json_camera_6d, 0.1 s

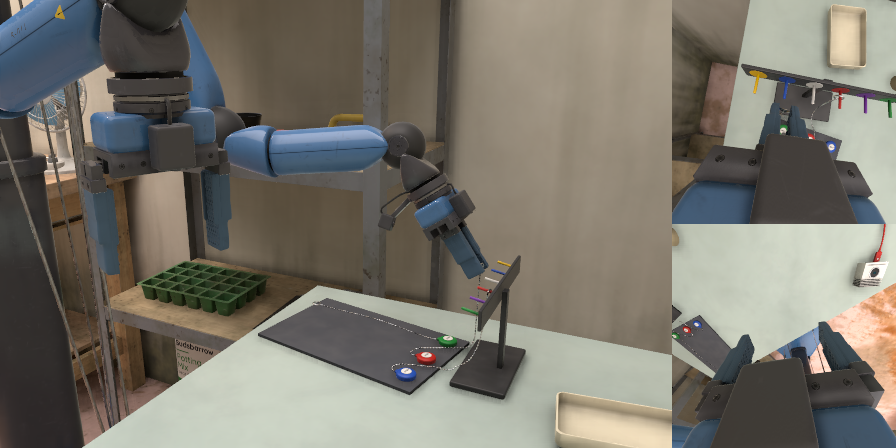R -157 20 553, 1 96 28, -79 18 -58, 94. L 220 67 949, 51 86 -2, -46 26 -85, 14. Camera 478, -1 -96 -28
{"right": {"position": [-0.157, 0.020, 0.553], "rotation": [0.609, 0.220, -0.762, -0.793, 0.180, -0.582], "gripper": 0.094}, "left": {"position": [0.220, 0.067, 0.949], "rotation": [0.722, -0.446, -0.530, -0.464, 0.257, -0.848], "gripper": 0.014}}

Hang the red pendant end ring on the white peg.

{"right": {"position": [-0.156, 0.020, 0.553], "rotation": [0.609, 0.220, -0.762, -0.793, 0.180, -0.582], "gripper": 0.094}, "left": {"position": [0.209, 0.073, 0.932], "rotation": [0.722, -0.445, -0.530, -0.464, 0.257, -0.848], "gripper": 0.000}}
